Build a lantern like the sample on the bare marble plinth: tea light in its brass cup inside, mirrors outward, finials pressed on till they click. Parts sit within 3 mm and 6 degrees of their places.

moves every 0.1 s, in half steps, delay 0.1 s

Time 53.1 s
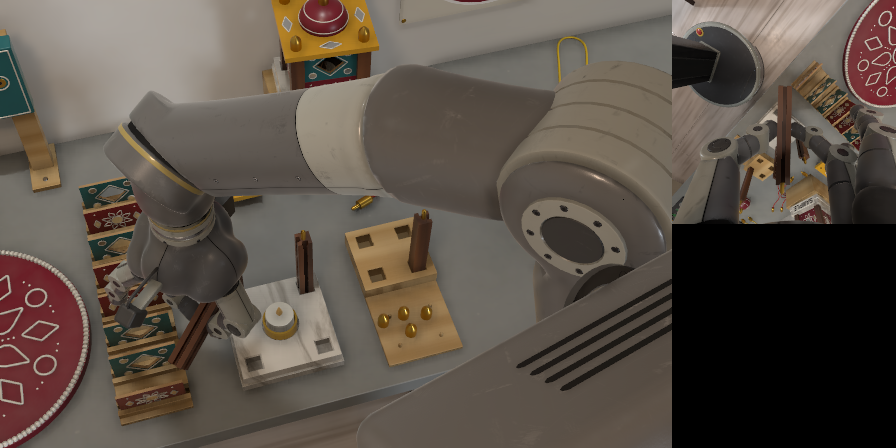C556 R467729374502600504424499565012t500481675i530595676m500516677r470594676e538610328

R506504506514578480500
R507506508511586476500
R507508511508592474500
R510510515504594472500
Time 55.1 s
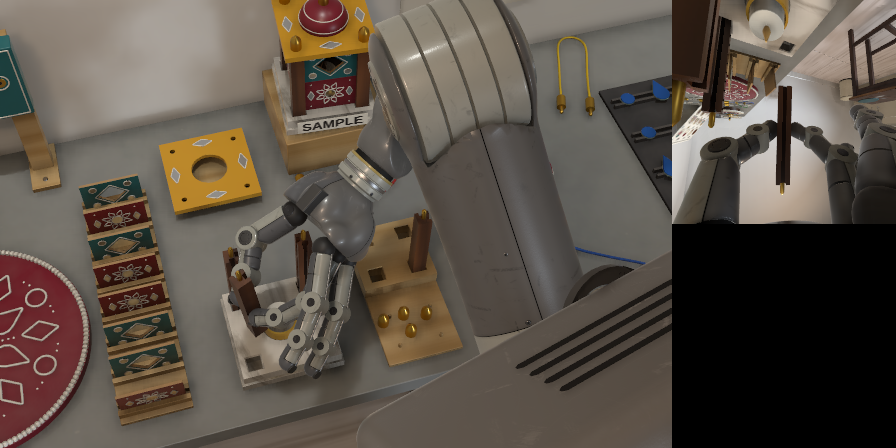C556 R479742384427549452554498416012t500481675i530595676m500516677r470594676e522626364

R503540490497534510500
R502542492499524506500
R500534496499514502500
R500524496499506502500
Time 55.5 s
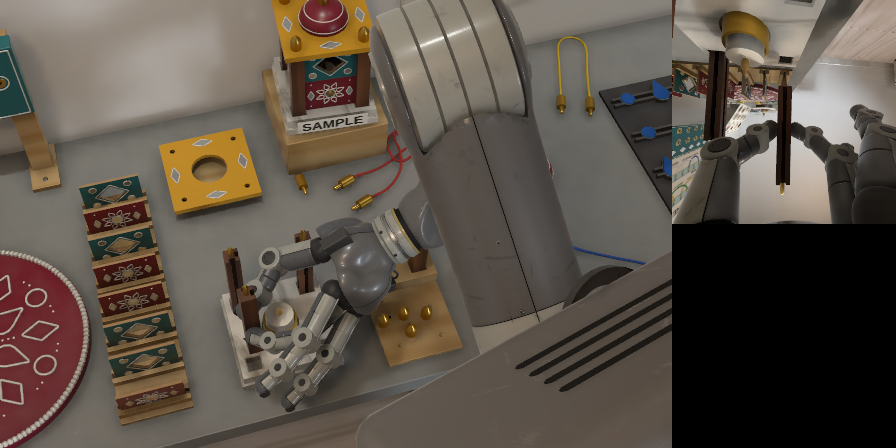C556 R479751383415543470532498405012t500481675i530595676m500516677r470594676e521631370

R501520498
R502518501
R500508500501500498500
hold
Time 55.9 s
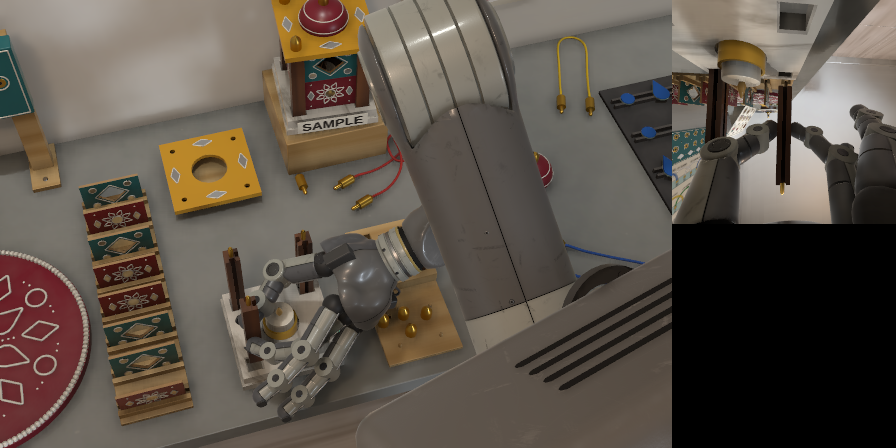C556 R479755383414542471531498405012t500481675i530595676m500516677r470594676e519633373

hold
hold
R499506502
R497512501498498499500
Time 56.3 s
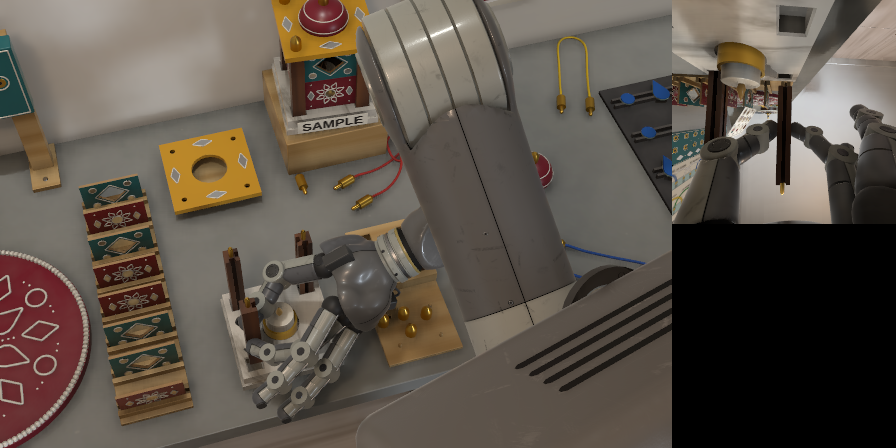C556 R479755383414543471531498405012t500481675i530595676m500516677r470594676e519634373

R497516501
R500516500e489516512
R501512498e490514510
R500510500e493510508
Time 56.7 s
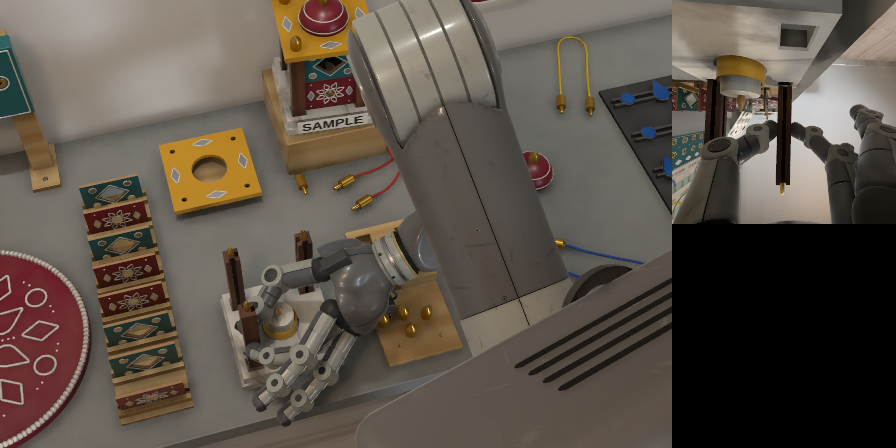C556 R479758383415543470532497405012t500481675i530595676m500516677r470594676e517637376

R500510500
R500512500
R500512500
R500510500
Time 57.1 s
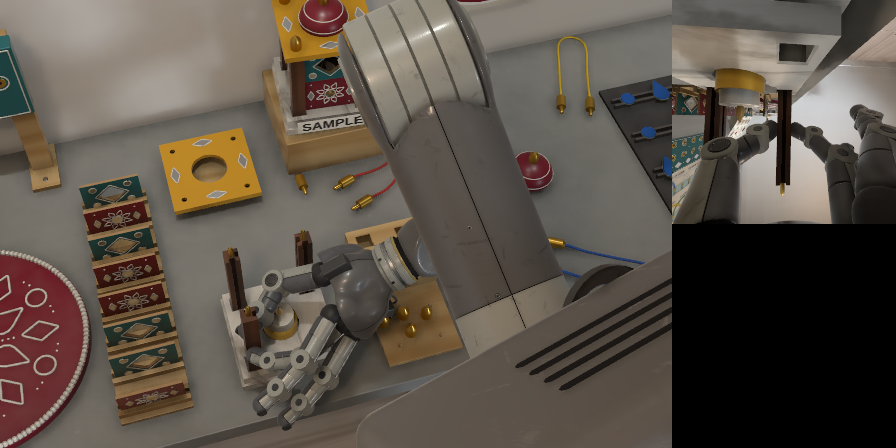C556 R478761383415543470532498405012t500481675i530595676m500516677r470594676e516639378

hold
hold
hold
R500502500t500508497m500487495
R500504500t500501500m500499500
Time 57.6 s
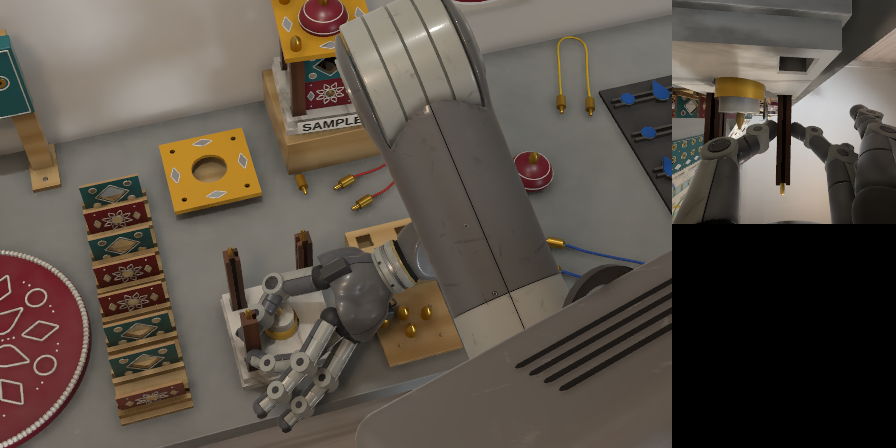C556 R478762383415543470532498405012t500481675i530595676m500516677r470594676e515640378

Rt500498500m500501500
Rt500497500m500502500
Rt500496500m500503500
Rt500494500i500509496m500506500r500509496
